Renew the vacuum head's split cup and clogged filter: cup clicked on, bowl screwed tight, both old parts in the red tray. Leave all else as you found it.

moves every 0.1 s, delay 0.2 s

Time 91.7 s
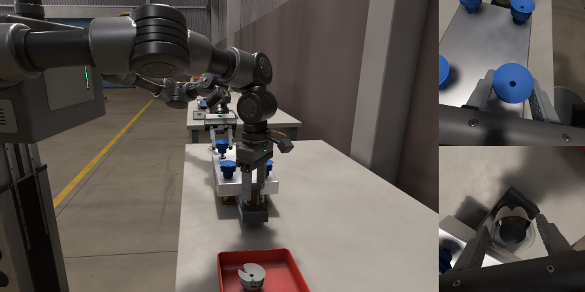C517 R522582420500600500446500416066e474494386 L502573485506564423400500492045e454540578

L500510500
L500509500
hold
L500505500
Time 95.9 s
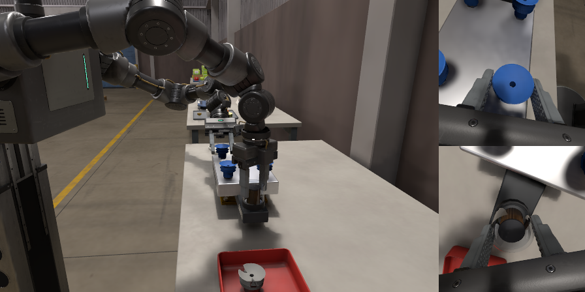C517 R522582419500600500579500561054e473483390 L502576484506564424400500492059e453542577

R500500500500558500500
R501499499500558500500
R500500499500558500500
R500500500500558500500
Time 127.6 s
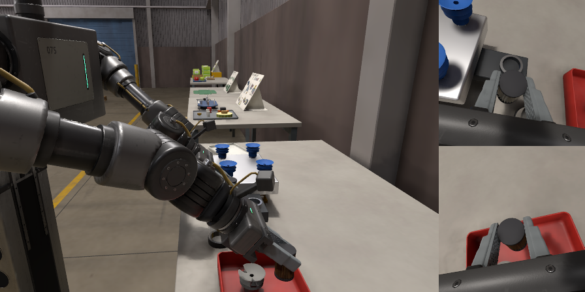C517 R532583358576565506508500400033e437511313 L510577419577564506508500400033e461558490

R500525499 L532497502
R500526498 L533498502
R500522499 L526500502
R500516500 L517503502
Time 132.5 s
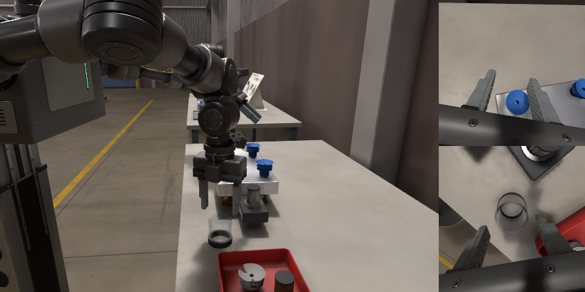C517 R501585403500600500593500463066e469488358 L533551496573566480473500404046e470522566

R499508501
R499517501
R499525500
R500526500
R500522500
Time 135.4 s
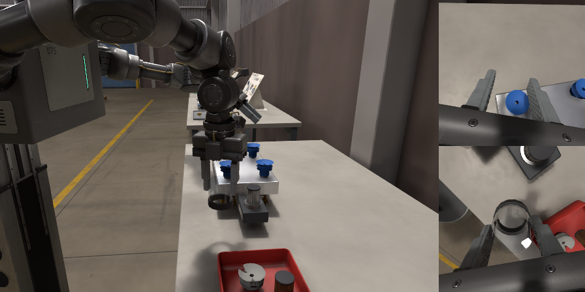C517 R501571404501600500595500469053e467480357 L533551496573566480473500404046e471521566

R509495507500479500500
R508496507500479500500
R508495507500479500500
R508495507500479499500
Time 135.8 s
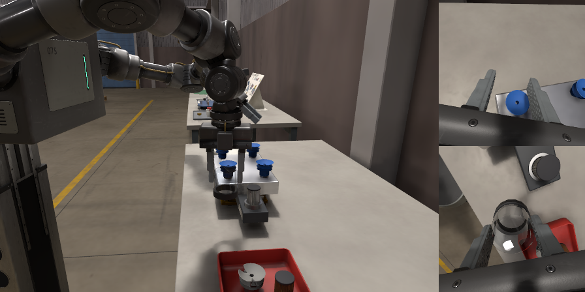C517 R504568406499600500600501496053e467476362 L533551496573566480473500404046e471521566

R509495506500480499500e501491513
R509495506500479500500
R510494507500479500500
R510495508500479499500
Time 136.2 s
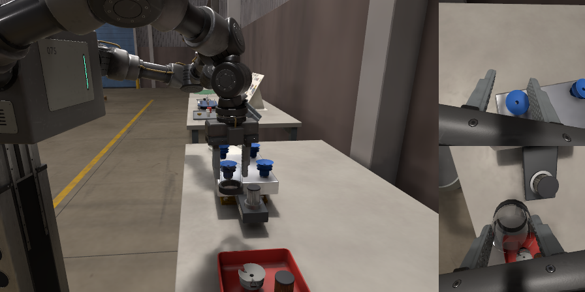C517 R507566409500600500597500524053e468474366 L533551496573566480473500404046e471521566

R516498512500480499500
R524502519500481500500
R529504522500484500500
R526505521500488499500
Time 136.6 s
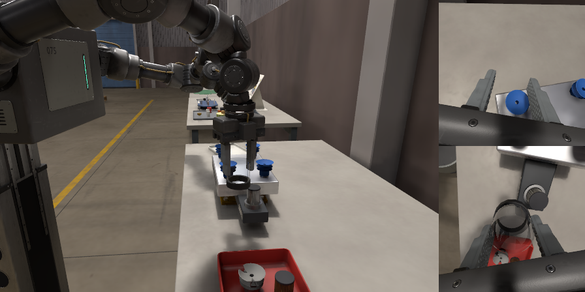C517 R513564413500600500587500549053e469472373 L533551495573566480473500404046e471521566

R518503514500493499500 L500500501
R508501506
hold
hold
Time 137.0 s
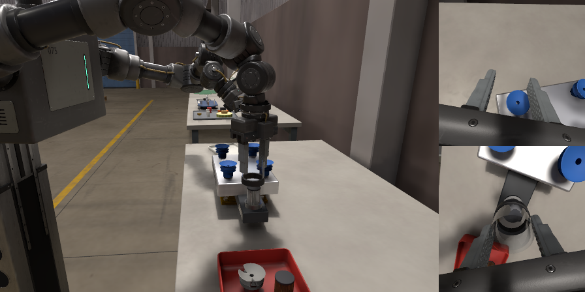C517 R522566420500600500579500561053e471475386 L533551496573566480473500404046e471521566

R500500500500499500500
hold
hold
R500508500
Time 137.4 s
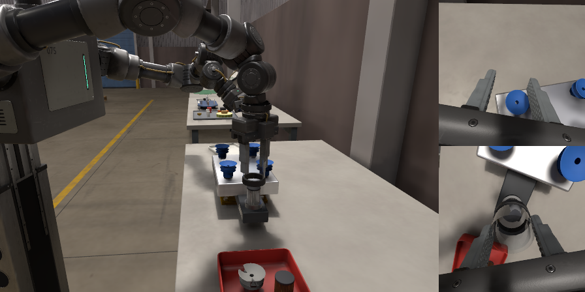C517 R522566420500600500578500562053e471475387 L533551496573566480473500404046e470521566

R499518499
R499526499
R500527499
R500522500
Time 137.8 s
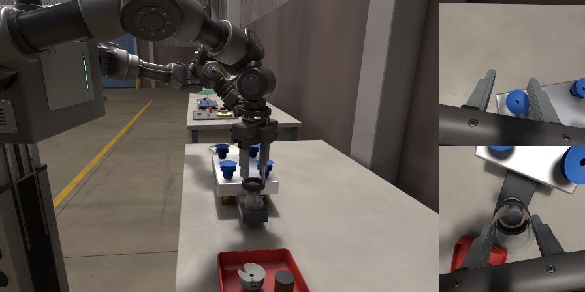C517 R521570420500600500578500562053e472477388 L533551496573566480473500404046e470521566

R500515500
R500510500
R500509500500504500500
R500506500500522500500
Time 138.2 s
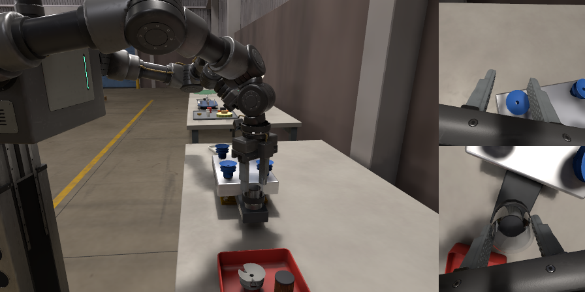C517 R522578420500600500578500562053e473483388 L533551496573566480473500404046e470521566

R500503500500543500500
R500501500500557500500
R500501500500560500500
R500501500500561500500
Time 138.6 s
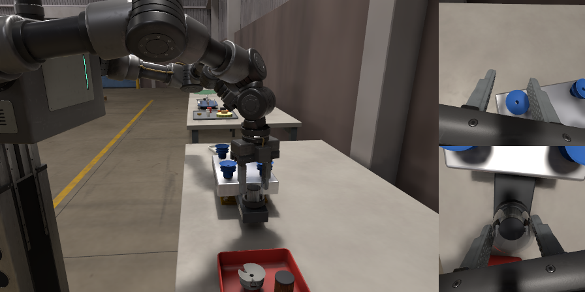C517 R522580420500600500595500531053e473486387 L533551496573566480473500404046e470521566

R500501500500561500500
R500501500500561500500e501509497
R500501501500561500500e500502500
R500501501500560500500
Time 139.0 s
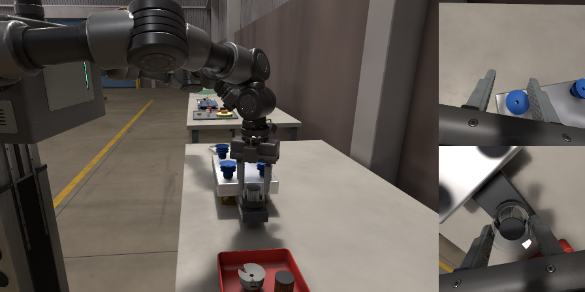C517 R522580420500600500589500453053e474492386 L533551496573566480473500404046e470521566

R500501501500560501500e500500500
R500501501501560501500e500498502
R500501501501560501500
R500501501501561501500e500501500
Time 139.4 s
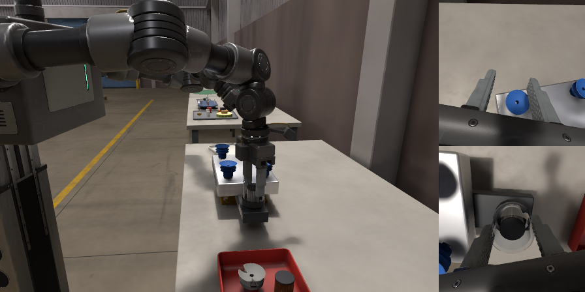C517 R522580420501600500529499404053e474493385 L533551496573566480473500404046e471522566

R500501500501560501500e500500500
R500501500501560500500e500500499
R500501500501560500500e500502499
R500501500501560500500e500503499
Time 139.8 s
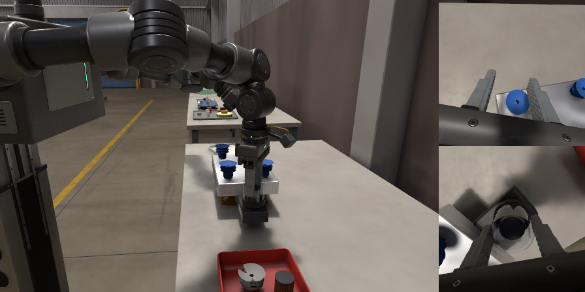C517 R522580420500600499451500413053e474492386 L533551496573566480473500404046e470522566

R500501500501560500500e500500499
R500501500501560500500e499500500
R500501500501560500500e500500500
R500501500501560500500e499502499
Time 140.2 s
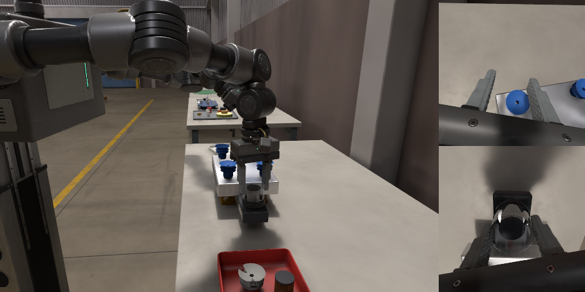C517 R522580420500600499403500474053e474493386 L533551496573566480473500404046e470521566

R500501500501560500500e500501498
R500501500501560500500e500503498
R500501500501560500500e500499498
R500501500501560500500
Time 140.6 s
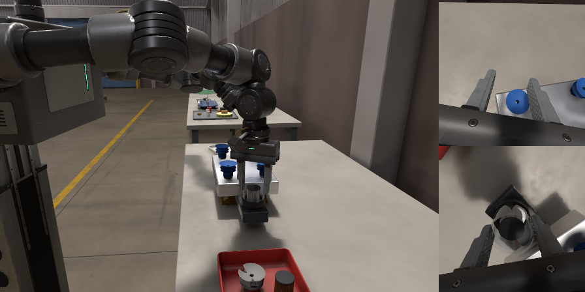C517 R522580420500600499414500551053e474493386 L533551496573566480473500404046e471522566

R500501500501560500500e500502498
R500501500501561500500
R500501500501557500500
R500501500501538500500
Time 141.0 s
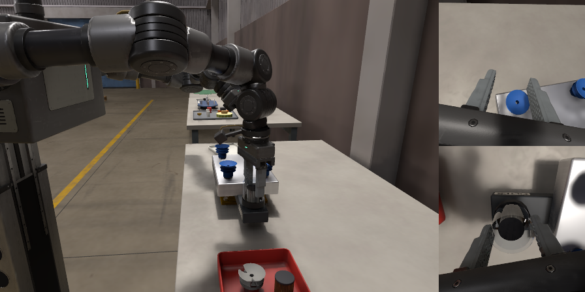C517 R522580420500600500476500597053e474493386 L533551496573566480473500404046e470521566

R500501500501517500500
hold
hold
hold
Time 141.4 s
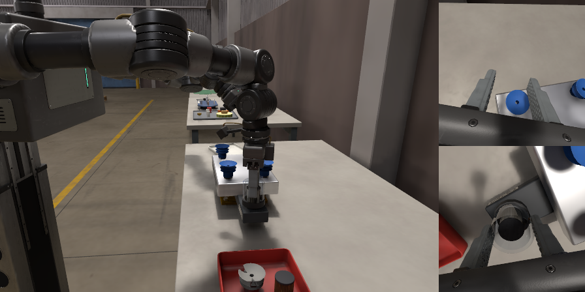C517 R522581420500600500520500598053e474496386 L533551496573566480473500404046e470521566

R500501500501498500514
R500501501501493500510e499495501
R500501501501475500500
R500501500501456500500e499486502
R500499499500445500500
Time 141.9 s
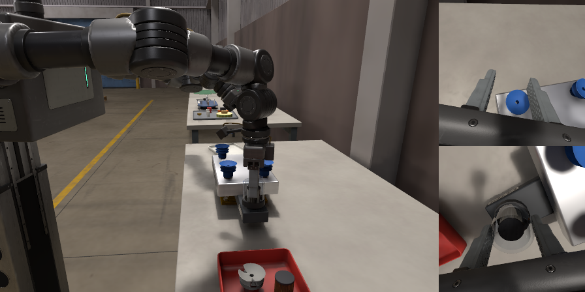C517 R522581420500600500514500599061e474495386 L533551496573566480473500404046e470521566

R499499500500442500500
R499499501500442500500
R499500500501442500500
R500499500501442499500
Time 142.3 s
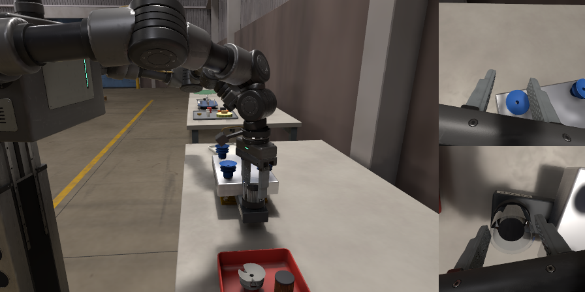C517 R522581420499600500446500584063e474490387 L533551496573566480473500404046e470521566

R500500499500442499500
R500499500500441499500e499494501
R500500500500442500500e500500501
R500500500500442500500e500500500
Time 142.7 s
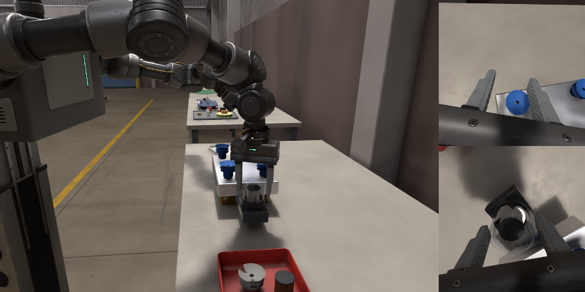C517 R522581420500600500403500523063e474486388 L533551496573566480473500404046e470521566

R500500500500442500500e500499501
R500500500500442499500e500500499
R500499500500442499500e500500499
R500500500500442500500e500501500
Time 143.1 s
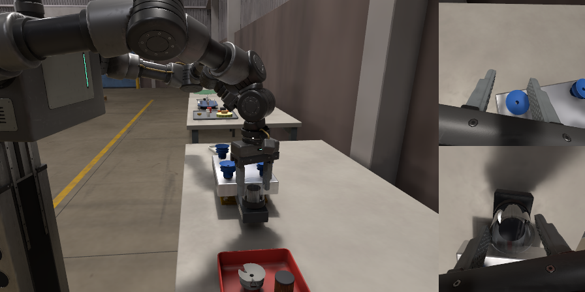C517 R522581420500600500414500449063e474486388 L533551496573566480473500404046e470521566

R500499500500442500500e500500501
R500500500500442500500e500501499
R500500500500442499500e500500498
R500500500500441500500
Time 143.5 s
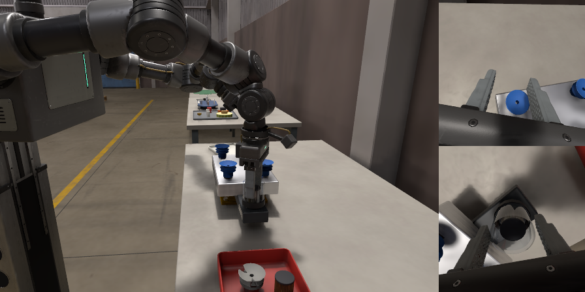C517 R522581420500600500474500403063e474486388 L533551496573566480473500404046e470521566

R500500499500442500500e500499501
R500499500500442500500e500501499
R500499500501442500500e500502496
R500500500501441500500e500500499
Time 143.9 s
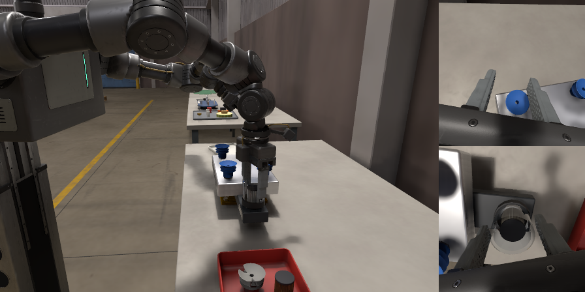C517 R522581420500600500549500413063e473485389 L533551496573566480473500404046e470521566

R500500500500445500500e500500500
R499500500500463499500
hold
R500500500500497500500
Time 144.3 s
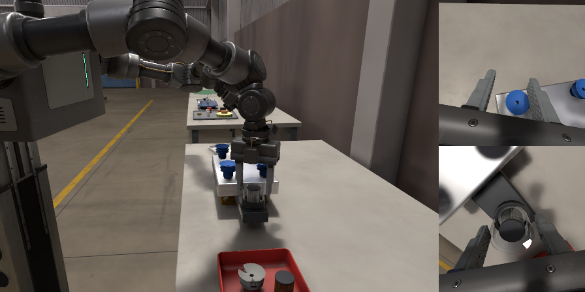C517 R522581420500600500595500469063e474485388 L533551496573566480473500404046e470521566

hold
hold
hold
R499499500500501500460
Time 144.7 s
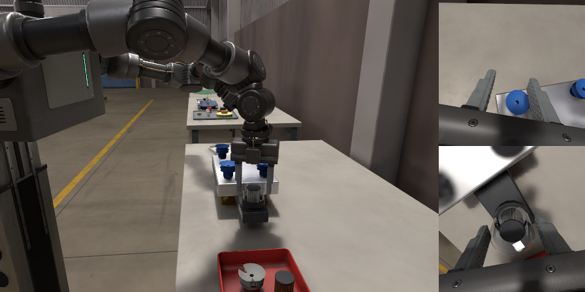C517 R522581420500600500597500476063e474485388 L533551496573566480473500404046e470521566

R499499499500506500460
R500500499500524500460
R500500500500543500460
R500500500500556500490
R500500500500559500490
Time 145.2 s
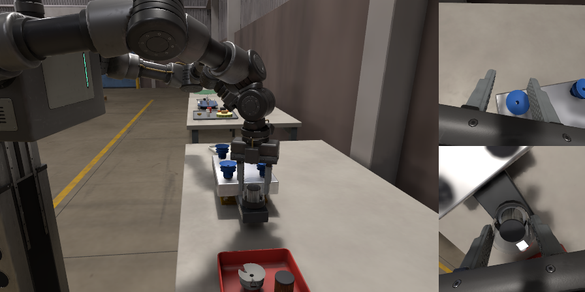C517 R522581420500600500594500465053e474486388 L533551496573566480473500404046e470521566

R500500500500559500490
R499500500500559500500
R499500500500559501500e501506498
R499500500500559501500e500499501
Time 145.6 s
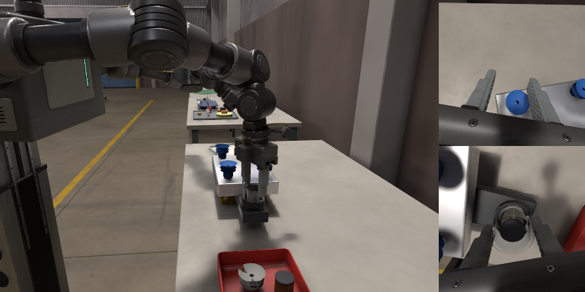C517 R522581420500600500545500411053e474491386 L533551496573566480473500404046e470521566

R499500500500558501500
R499500500500558501500e500500501
R499500500501559501500e500500499
R499500501501559501500e500497500
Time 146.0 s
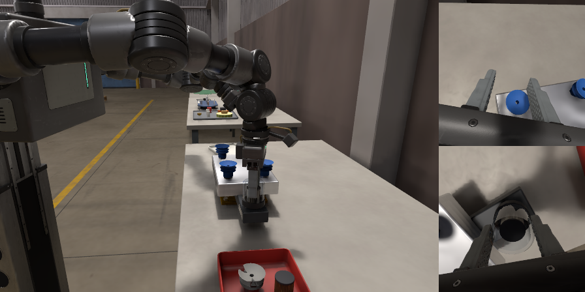C517 R522581420501600499469500405053e474493386 L533551496573566480473500404046e470521566

R499500501500559501500
R499500501500558500500e500500500
R500500501501559500500e500499499
R500500501501559501500
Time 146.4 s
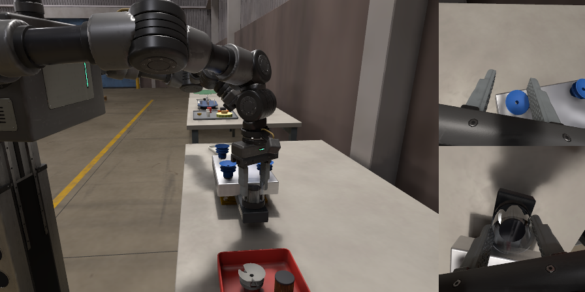C517 R522581419500600499411500454053e474493386 L533551496573566480473500404046e470521566

R500500501500559501500e501501499
R500500501501559500500e499499501
R500500501501558500500
R500500501501558501500e500500499
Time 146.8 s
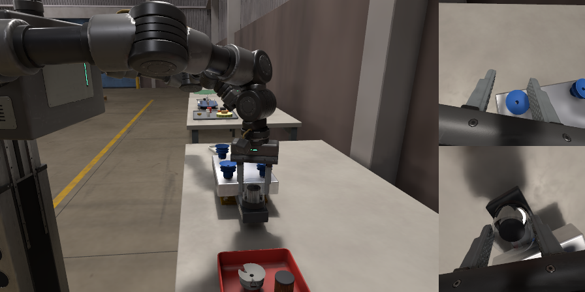C517 R522581419500600499404500530053e474493386 L533551496573566480473500404046e470521566

R500500501501558501500e500499500
R501500501501559500500
R501500501501559500500e500506497
R501500501501555500500
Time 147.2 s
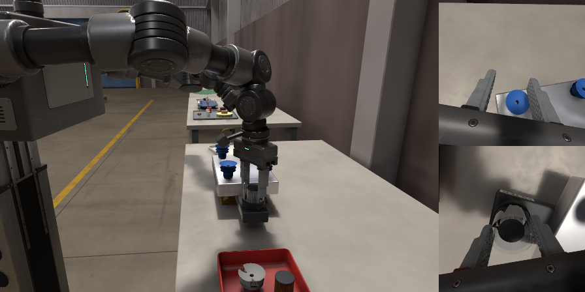C517 R521581420500600499452501588053e474493386 L533551496573566480473500404046e470521566

R501500500501537500500
R501500500501517500500
hold
hold
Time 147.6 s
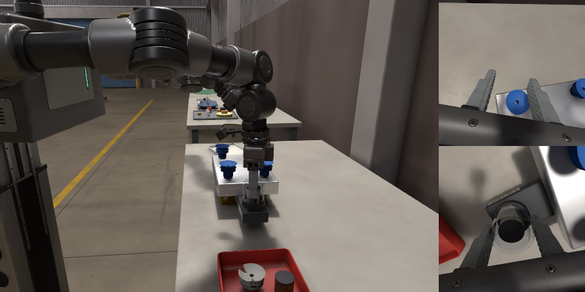C517 R521581420500600499519501598053e474496386 L533551496573566480473500404046e470521566

R501500500501498500514
R501500500501493500510
R501500500501475500500
R500500500501456500500
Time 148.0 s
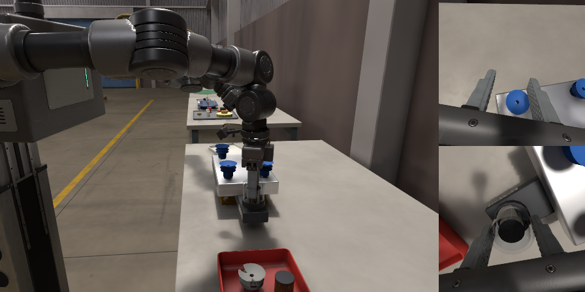C517 R521581420500600499521501598055e474496386 L533551496573566480473500404046e470521566

R500500500500444500500e500487502
R499499500500441500500
R499500500500441500500
R500500500500441500500
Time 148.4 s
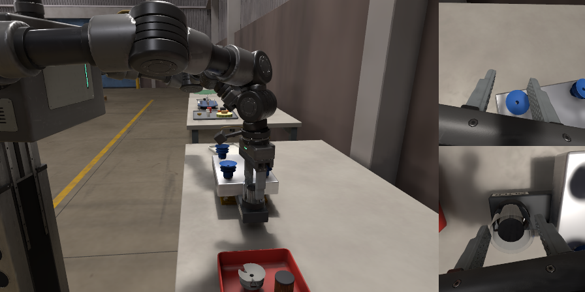C517 R522581420500600500465500594063e474493386 L533551496573566480473500404046e470521566

R500500500500441499500e498484504
R500500500500441499500
R499499499500441500500e499493502
R500499500500441500500
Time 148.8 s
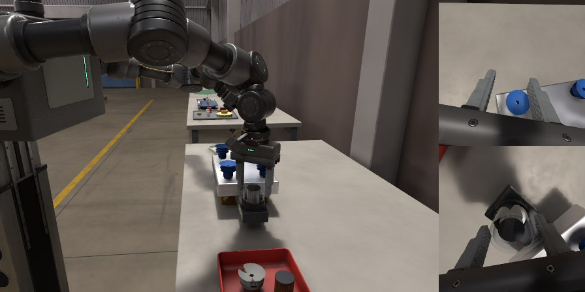C517 R522581420500600500409500541063e474488388 L533551496573566480473500404046e470521566

R500500500501441500500e500500498
R500500500500440500500e500501498
R500500500500440499500
R500500500500441499500e500500500
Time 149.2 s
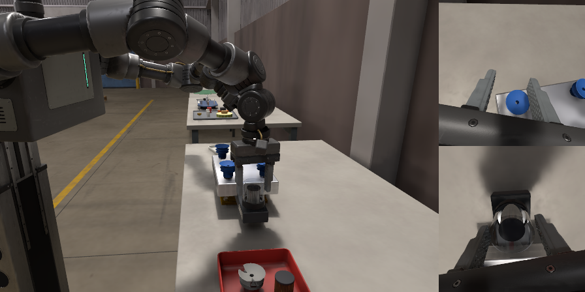C517 R522581420500600500406500465063e474486389 L533551496573566480473500404046e470521566

R500500500500441500500e500501499
R500500500500441500500e500501499
R500500500500441500500e500500500
R500500500500440500500
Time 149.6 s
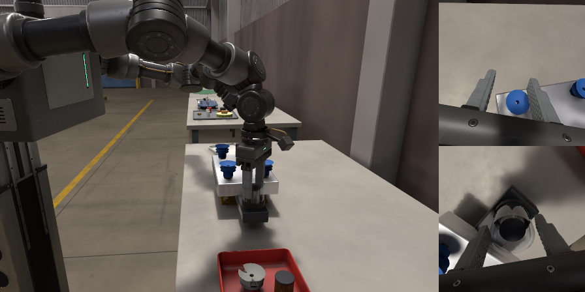C517 R522581420500600500459500409063e474486388 L533551496573566480473500404046e470521566

R500500500500441500500e500500500
R500499500500440499500e500500498
R500500500501441499500e500502495
R500500499500441500500e500501498
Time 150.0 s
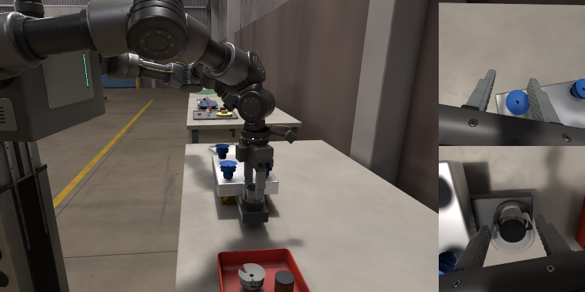C517 R522581420500600500536500407063e474485389 L533551496573566480473500404046e470521566

R500500499500441500500e500500500
R500499500500444500500e500500500
R499500500500462500500
hold
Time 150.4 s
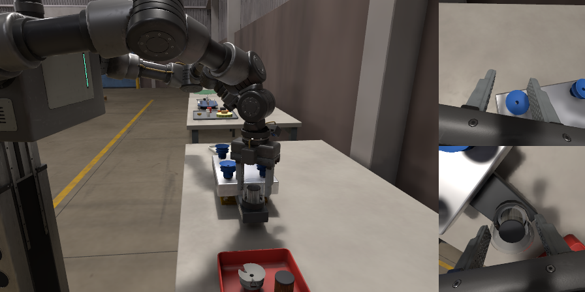C517 R522581420500600500591500459063e474486388 L533551496573566480473500404046e470521566

R500500500500496500500
hold
hold
hold
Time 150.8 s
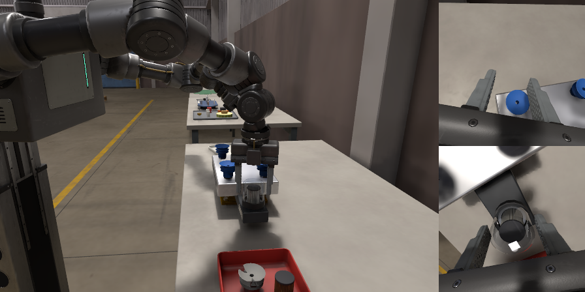C517 R522581420500600500598500482063e474486388 L533551496573566480473500404046e470521566

R499500500500502500460
R500500500500507500460
R500500499500525500460
R500500500500544500500
R500500500500556500490
